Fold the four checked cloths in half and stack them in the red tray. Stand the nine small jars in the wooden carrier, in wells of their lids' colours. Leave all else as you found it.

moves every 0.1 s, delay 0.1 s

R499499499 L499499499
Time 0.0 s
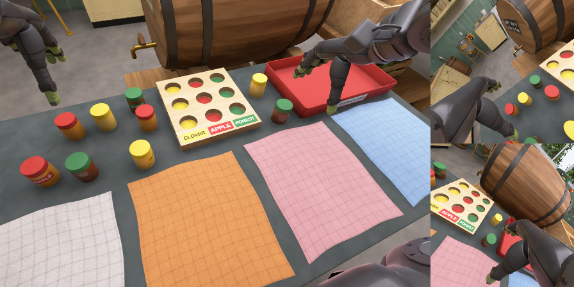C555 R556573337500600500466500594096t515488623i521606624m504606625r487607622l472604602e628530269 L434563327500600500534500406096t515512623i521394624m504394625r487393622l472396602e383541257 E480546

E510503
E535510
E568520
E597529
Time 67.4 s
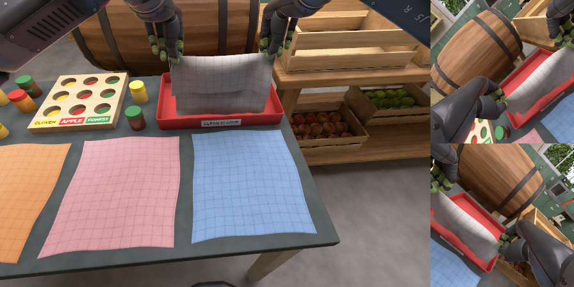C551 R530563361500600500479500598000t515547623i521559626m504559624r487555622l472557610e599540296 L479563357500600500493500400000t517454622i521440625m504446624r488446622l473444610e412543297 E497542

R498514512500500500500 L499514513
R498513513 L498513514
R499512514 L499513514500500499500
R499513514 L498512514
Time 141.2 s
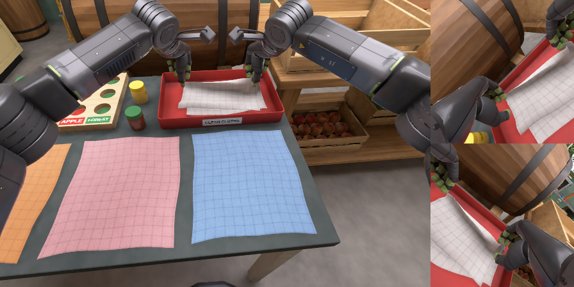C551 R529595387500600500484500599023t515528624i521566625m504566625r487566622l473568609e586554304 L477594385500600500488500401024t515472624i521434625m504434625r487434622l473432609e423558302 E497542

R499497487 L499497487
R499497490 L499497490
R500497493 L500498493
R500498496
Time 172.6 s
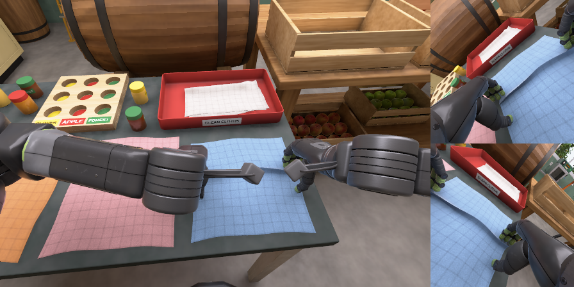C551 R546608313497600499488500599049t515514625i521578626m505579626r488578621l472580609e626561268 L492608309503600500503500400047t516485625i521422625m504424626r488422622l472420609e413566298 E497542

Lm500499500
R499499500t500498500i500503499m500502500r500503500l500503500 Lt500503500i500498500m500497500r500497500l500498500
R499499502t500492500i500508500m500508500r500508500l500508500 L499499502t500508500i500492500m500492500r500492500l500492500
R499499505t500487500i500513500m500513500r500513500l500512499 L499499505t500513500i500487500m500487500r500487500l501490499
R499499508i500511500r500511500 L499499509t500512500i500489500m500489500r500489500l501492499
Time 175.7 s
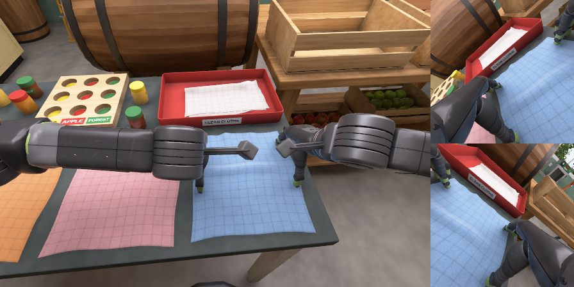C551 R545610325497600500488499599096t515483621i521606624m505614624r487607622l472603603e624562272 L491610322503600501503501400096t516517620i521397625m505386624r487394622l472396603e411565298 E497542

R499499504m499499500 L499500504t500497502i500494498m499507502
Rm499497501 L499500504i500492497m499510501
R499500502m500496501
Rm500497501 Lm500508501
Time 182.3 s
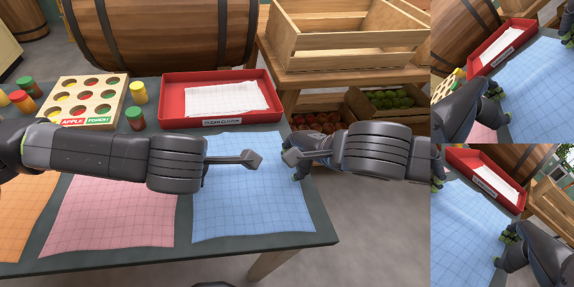C551 R545607318497600500488500599037t515521624i521573625m504573625r488574622l473576609e625561270 L492607314502600499503499400036t515479624i521428625m504427626r488427622l472425609e412564298 E497542

L499499497
L499500498
R499500499
R499502499 L499502499
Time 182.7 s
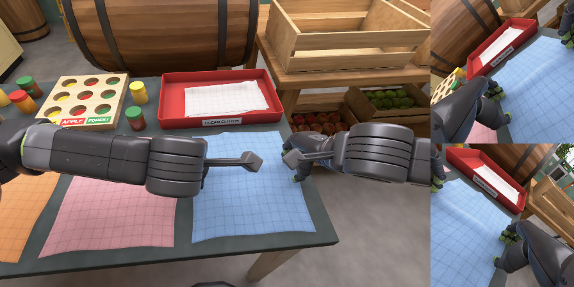C551 R545607318497600499488500599037t515521624i521573625m504573625r488574622l473576609e626561269 L492607313502600499503499400037t515479624i521427625m504427626r488427622l472425609e413565298 E497542

R499503499 L499502499
R499503499 L499503499
R499502499 L499502499
R499502499 L499502499
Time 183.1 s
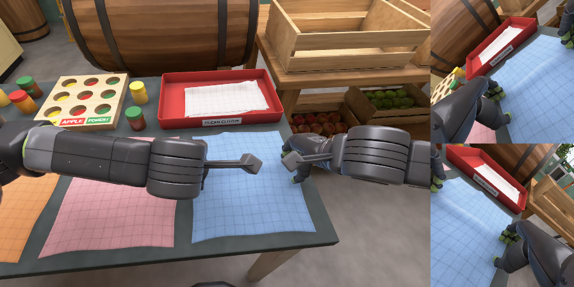C551 R545609318497600499488500599037t515521624i521573625m504573625r488574622l473576609e626562269 L492609313502600499503499400037t515479624i521427625m504427626r488427622l472425609e413565298 E497542

R499502499 L499502499
hold
R499501499 L499502499
Lm500499500
hold
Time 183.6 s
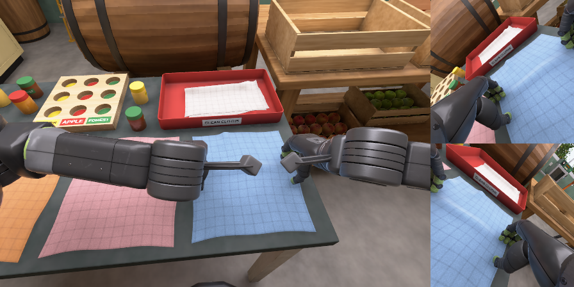C551 R545609318497600500488500599037t515521624i521573625m504573625r488574622l473576609e626562270 L492609313502600500503500400036t515479624i521427625m504428625r488427622l472425609e412566298 E497542

hold
Rt500505500i500495500m500496501r500495500l500495500 Lt500496500i500504500m500504500r500506500l500505500
R499501498
Ri500494500m500495500r500495500l500495500 Lt500496500i500505500r500506500l500505500
R500502497499500500500t500505500i500496500m500499500r500496500l500496500 Lt500496500i500505500m500505500l501504500
Rt500506499i500496499m500497499r500495500l500495500 Lt500496500i500506500
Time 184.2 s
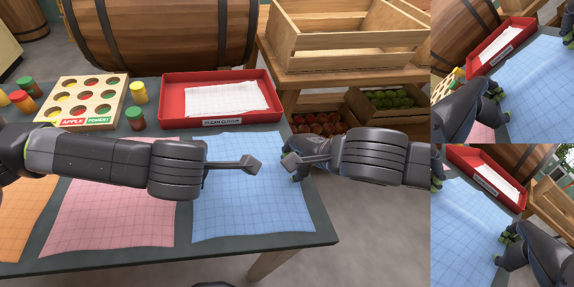C551 R545609318497600500488500599030t515525624i521568626m504571626r488569622l472571609e626562269 L492609314503600500503500400032t515476624i521429626m504429625r488433622l472430609e412566298 E497542

Rt501519495i500491497m500493498r500495500l500495500 Lt500501500i500502500m500499500r500502500l500503500
Rt503529489i499485495m500488497r500496500l500496500 Lt501488497i500509498m500503499r500503500l500504500
Rt503525490 Lt502477493i499516496m500506498r500504500
Rt501512495m500492499r500497500l500497500 Lt503470489i499520494m500509498
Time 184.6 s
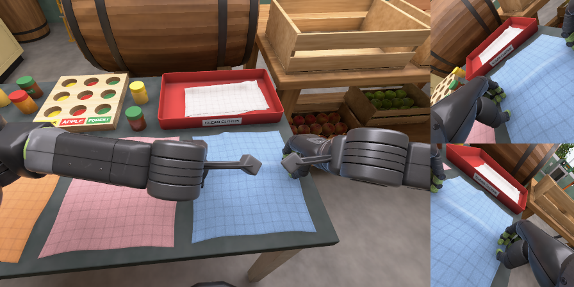C551 R546609318497600500488500599005t516542620i521557623m504567624r488563622l472565609e626562269 L492609314503600500503500400026t515472624i521430626m504432625r488436622l472434609e412566298 E497542

Rt499481507i501509503m500502503r500503500l500504500 L500501497t502480492m500507498l500502500
Rm500504503r500504500 Lt498518506i501492503m500497502r500496500l500497500
Rt499483505m500505503 Ll500496500
Rm500505502 L499499499i501492503m500494503
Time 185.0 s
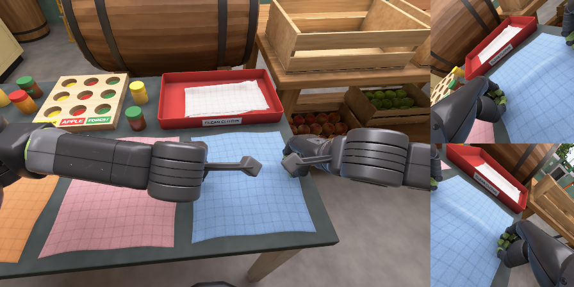C551 R546609317497600499488500599011t516535623i521561624m504562624r488564622l472567609e626562269 L492610313502600499503499400000t516453619i520442623m504439623r488438622l472436609e413566298 E497542

Rt500495500i500503500m500505502 Li500492502m500494503
Rt500495500m500505502 Lt500505501i500492501
R499499500t500495501m500506502 L499500500m500495502
Ri500502501 Lt500503501i500494501m500494502
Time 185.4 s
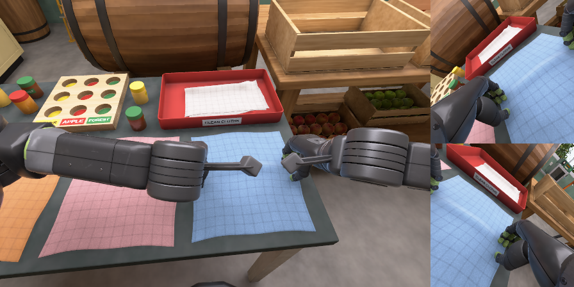C551 R546609317497600499488500599020t515529624i521565625m504563625r488566622l472568609e626562269 L492609313502600499503499400019t515470624i521436625m504436625r488434622l472432609e413566298 E497542

Ri500501501m500506502 Li500496501
Rt499500500i500499500 Lt500502500
Rt500501500m500505502
Li500498500
R499501500499500500500t500502500 L499501501499500500500i500499500
Lt500499500
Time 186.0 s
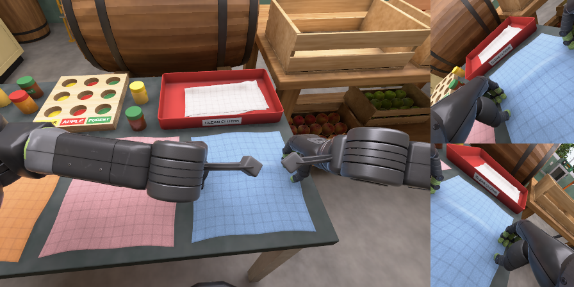C551 R546609317497600499488500599023t515527625i521565625m504565625r488566622l472568609e626562269 L492609313502600499503499400025t515473625i521433626m504435625r488434622l472432609e413566298 E497542

R499502501498500499500 L499501501498500500500
R499502501498500499500 Li501500500
Lt500499500
R499502500499500500500
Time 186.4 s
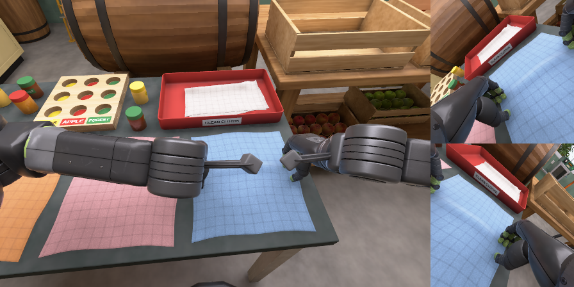C551 R546609318498600497488502599022t515528625i521565625m504565625r488566622l472568609e625562270 L492609313502600497503497400024t515472624i521433625m504435625r488434622l472432609e413566298 E497542

Li500501500
Lm499495501
Rm499506502 Lt499504500
L499502501499500499500t497520499
Lt496527500
hold
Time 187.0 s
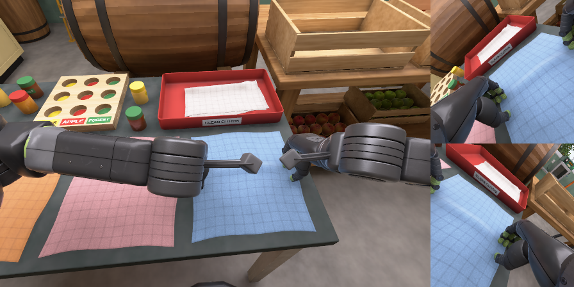C551 R546609318498600497488503599021t515528625i521565625m504565625r488566622l472568609e625562270 L492609313503600497503497400029t514478625i521434625m504434625r488434622l472432609e412566298 E497542

Rm500506502 Lt498513500
hold
Ri500501501
Lt500501500
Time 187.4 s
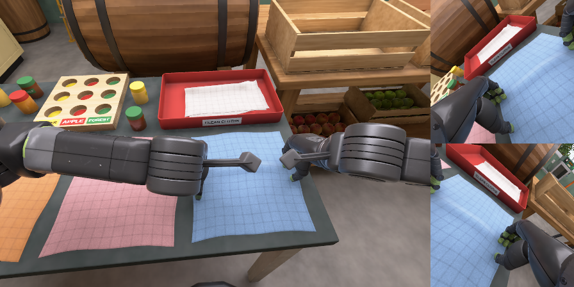C551 R546609318498600497488503599022t515528625i521565625m504565625r488566622l472568609e625562271 L492609313503600497503497400052t511501625i521434625m504434625r488434622l472432609e412566298 E497542

hold
Rm500506502
Ri500502500
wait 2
Rt499488499
Rt496473499
Rt496474500
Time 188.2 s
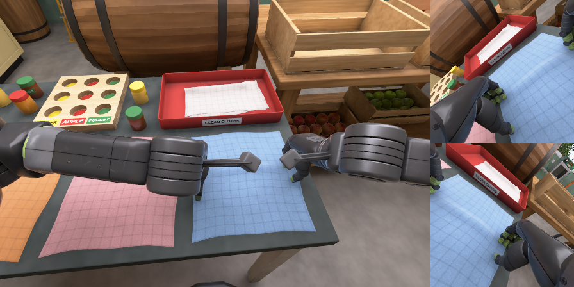C551 R546609318498600497488503599028t514522624i521565625m504566625r488566622l472568609e625562270 L492609313503600497503497400053t511502624i521434625m504434625r488434622l472432609e412566298 E497542

hold
Rt499492499
hold
Rt500498500
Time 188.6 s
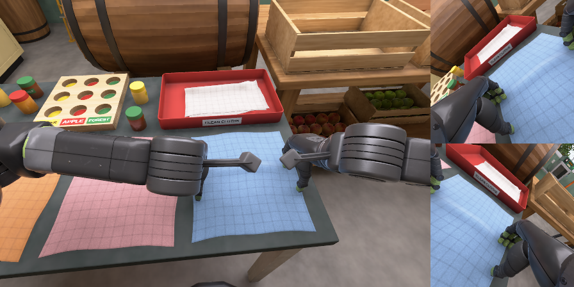C551 R546609318498600497488503599050t511500624i521565625m504566625r488566622l472568609e625562271 L492609313503600497503497400053t511502624i521434625m504434625r488434622l472432609e412566298 E497542

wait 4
R499502499 L499501499
R499502498 L499501498
R500502496 L499502497
R500502495 L500502495
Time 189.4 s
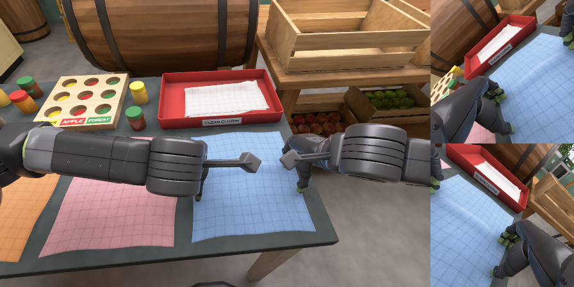C551 R546609317498600497488502599053t511498624i521566626m504567625r488566622l472568609e625562270 L492609313503600497503497400054t511502624i521433626m504433625r488434622l472432609e412566298 E497542

R500502494 L500502494
R499502493m500503502 L499502494
R499502493 L499502494
R499503493 L499502493
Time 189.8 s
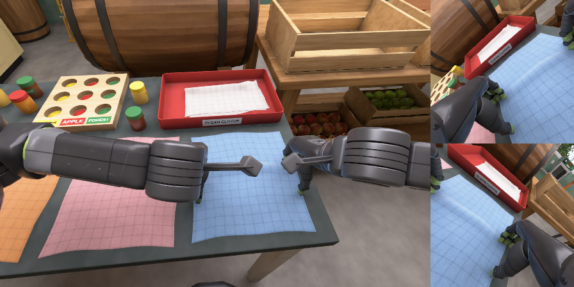C551 R546609316498600498488502599056t511498624i521567626m504572627r488566622l472568609e626562269 L492609311503600497503497400056t511502624i521434625m503428626r488434622l472432609e413566298 E497542

R499503493
R499503493 L499503494
hold
hold
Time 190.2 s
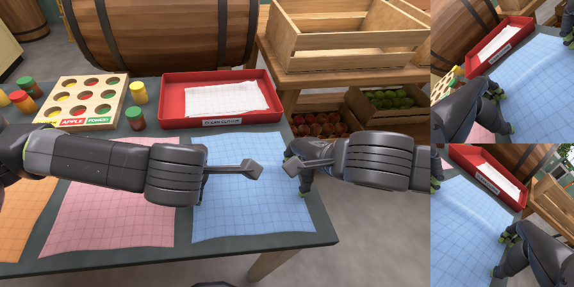C551 R546608314498600498488501599057t511498624i521567626m503575627r488566622l472568609e626562269 L492609310503600498503498400057t511502624i521434625m503425627r488434622l472432609e413566298 E497542

R499504496
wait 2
R499504497 L499503498
R499504498 L499503499
R499504500 L499503500
R499503501 L499502501499500500500
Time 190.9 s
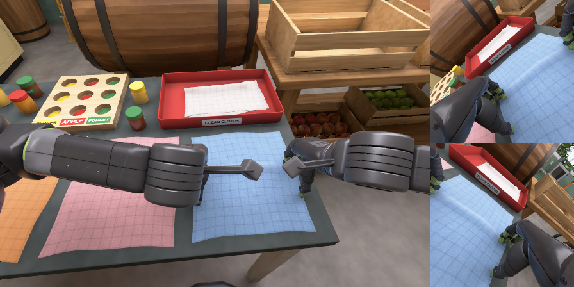C551 R546608315498600498488501599057t511498624i521567626m504575627r488566622l472568609e626562269 L492609310503600498503498400057t511502624i521434625m503426626r488434622l472432609e413566298 E497542

R499503502 L499502502
R499502502 L499502503
R499502503 L499501503
R499502503 L499501503
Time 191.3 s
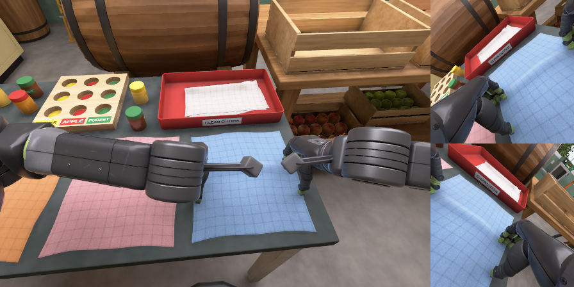C551 R546609316498600498488502599055t511498624i521567626m504571627r488566622l472568609e626562270 L492609312503600498503498400055t511502624i521434625m503430626r488434622l472432609e413566298 E497542

R499501503500500500500 L499500503500500500500
R499501502
L499500501
hold
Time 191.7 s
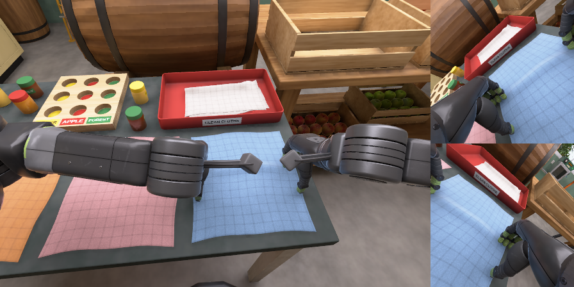C551 R546609317498600498488502599053t511498624i521566626m504566626r488566622l472568609e625562270 L492609313503600497503497400054t511502624i521434625m503432625r488434622l472432609e412566298 E497542

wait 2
R499500498 L499500498
R499500496 L499500497
R500501495 L499500495
R500501495 L499500495
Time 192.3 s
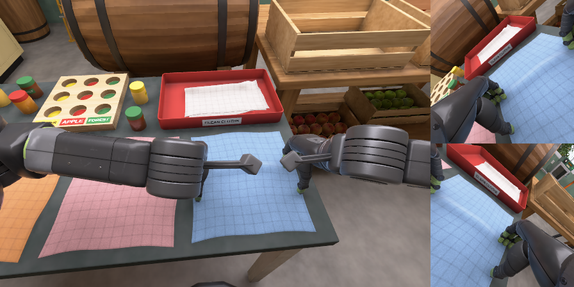C551 R545609317498600498488502599054t511498624i521566626m504568626r488566622l472568609e625562270 L492609312503600498503497400054t511502624i521434625m503431626r488434622l472432609e412566298 E497542

R499501494 L499500494
R499501493 L499501494
R499501493 L499501494
R499502493 L499501494
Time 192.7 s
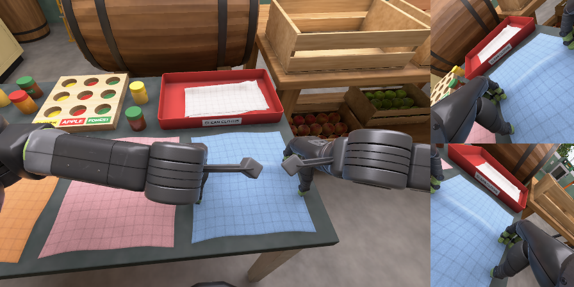C551 R546608315498600498488501599057t511498624i521566626m504574627r488566622l472568609e626562269 L492609311503600498503498400056t511502624i521434625m503427627r488434622l472432609e413566298 E497542

L499501494
R499502495
hold
L500501498
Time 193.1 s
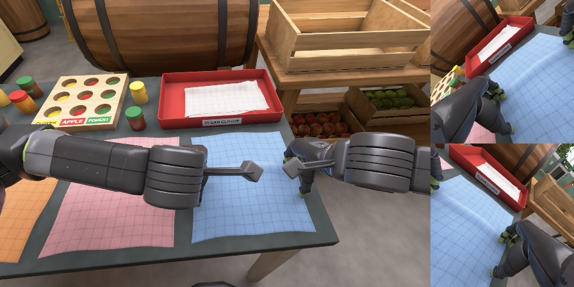C551 R546608314498600499488501599058t511498624i521566626m504576628r488566622l472568609e626562269 L492609310503600498503498400056t511502624i521434625m503427627r488434622l472432609e413567298 E497542

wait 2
R499503498 L499501499
R499503499 L499501500
R499503501 L499501503
R499502502 L499501504
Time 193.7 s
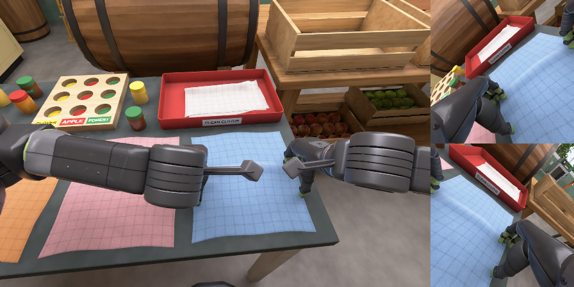C551 R546608315498600499488501599057t511498624i521566626m504575627r488566622l472568609e626562269 L492609310503600498503498400056t511502624i521434625m503428626r488434622l472432609e413567298 E497542

R499502503 L499501505
R499502503 L499501506
R499502504 L499500507
R499502504 L499500507e499496500
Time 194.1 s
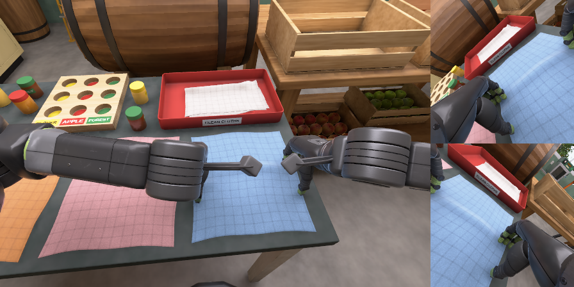C551 R546609316498600498488502599055t511498624i521566626m504570627r488566622l472568609e626562270 L492609312503600497503497400053t511502624i521435625m503433625r488434622l472432609e413567298 E497542

R499501504 L499500506
R499501504 L499500505
hold
R499500502 L499500503
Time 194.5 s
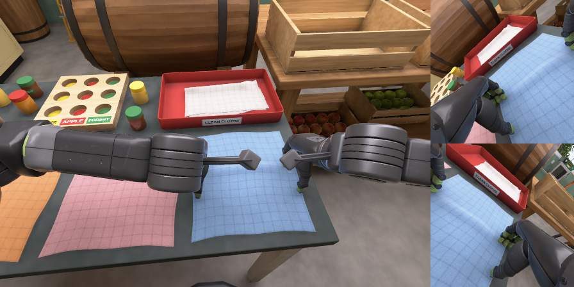C551 R546609318498600498488502599052t511498624i521566626m504565625r488566622l472568609e625562271 L492609315503600497503497400053t511502624i521435625m503433625r488434622l472432609e412566298 E497542

R499499502 L499498502
R499497501 L499496501
R499495500 L500495500
R499494499 L500495499
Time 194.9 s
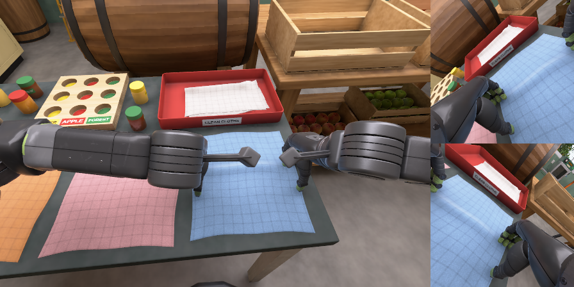C551 R545609318498600497488502599053t511498624i521566626m504567626r488566622l472568609e625562270 L491608315503600497503497400054t511502624i521434625m503431626r488434622l472432609e412565298 E497542

hold
L499497498
hold
hold
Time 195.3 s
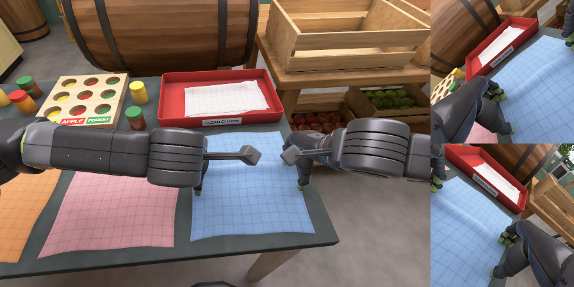C551 R545607318498600497488502599055t511498624i521566626m504571627r488566622l472568609e625562270 L492607315503600497503497400055t511502624i521434625m503430626r488434622l472432609e412565298 E497542

hold
R499499498t504508500i500521500m500516498r500521500l500521500 L499500497t504493500i500478500m501482499r500479500l499478500
R499499496t504506500i500523500r500522500l499522500 L499500495t504494500i500477500r500480500l499479500
R500499494m500514498l500517498 L500499493m501485499l501484499
R500499493501500500500m500506499r500508499l501506498 L500499491501500500500r500492499l501495498
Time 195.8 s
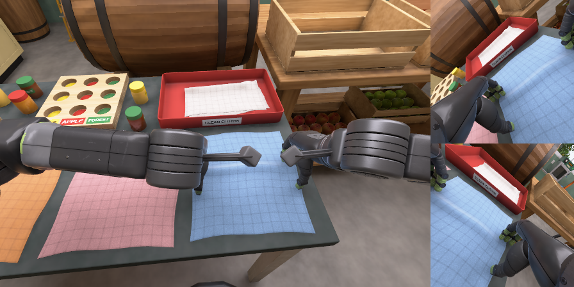C551 R545607318498600497488502599063t513504625i521583626m504583626r487582622l471586610e625561270 L491607314503600497503497400065t514496625i521418626m504417626r488418623l471414610e412565298 E497542

R500499493t501500500 L500499491t501500500m500498500l501497499
R499499493 L499499492
R499499495 L499499494
R499499497 L499499495
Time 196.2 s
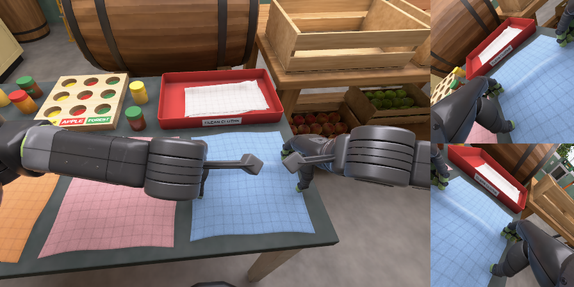C551 R545607315498600498488501599069t515504624i521589626m504589625r487590621l473588609e626562269 L492607311503600498503498400069t515496625i521411625m504411625r487411622l472409608e413565298 E497542

R500499498
hold
hold
hold
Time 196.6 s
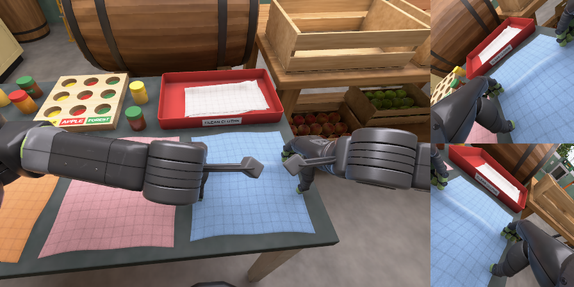C551 R546607315498600498488502599069t515504624i521589626m504589625r487590621l473588609e626561269 L492607310503600498503498400070t515496625i521411625m504411625r487411622l472409608e413565298 E497542

R499500499 L500501499
R499502499 L500502499
R499503499 L499503499
R499503499 L499503499
R499502499 L499503499
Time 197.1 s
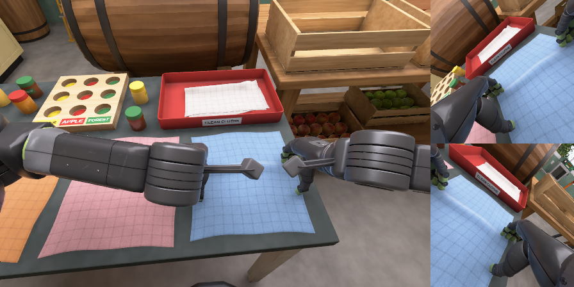C551 R546608314498600498488502599069t515504624i521589626m504589625r487590621l473588609e626562269 L492608310503600498503498400070t515496625i521411625m504411625r487411622l472409608e413566298 E497542

R499501499 L499502499
hold
Rm500501501
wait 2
Rt500506500i500495500m500494500r500494500l499497500 Lt500495500i500506500m500506500r500506500l500505501
Rt500511500i500490500m500489500r500489500l499492500 Lt500489500i500511500m500511500r500511500l500511501
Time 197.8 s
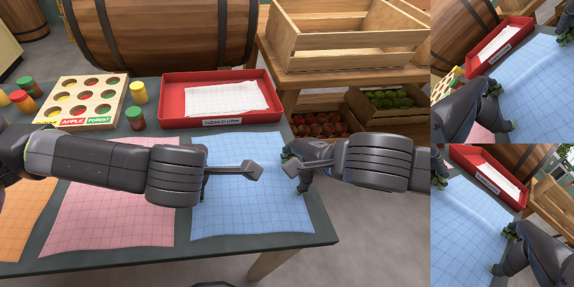C551 R546609315498600499488501599067t515506624i521588626m504588625r487588621l473587610e626562269 L492609311503600499503499400068t515495625i521413625m504412625r487412622l473410609e413566298 E497542

Rt500511500i500489500r500489500 Lt500493500i500506500m500508500r500507500l500508500
Ri500498500m500497500r500496500l500499498 Lt500492500i499503500m500504500r500504500
Rt500499500i500499500r500499500l500504499 Lt499500500i500502500m500502500r500502500
Rt500501500i500498500m500498500r500497500l500498500 Lt500497500i500503500m500505500r500503500l500502500
